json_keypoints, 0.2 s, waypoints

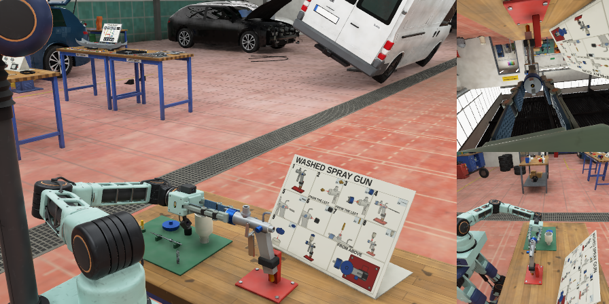R 474 56 175, 1 -100 1, 99 1 -15, 40. Base. Camera -471 -679 743, 75 58 -31, 61 -79 0
{"arm": {"points": [472.3, 175.5, 174.5, 444.1, 55.1, 180.1, 503.8, 55.9, 170.9]}, "base": [0.0, 0.0, 0.000]}

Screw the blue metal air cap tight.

{"arm": {"points": [472.4, 175.5, 174.5, 448.8, 55.2, 179.4, 499.1, 55.8, 171.5]}}
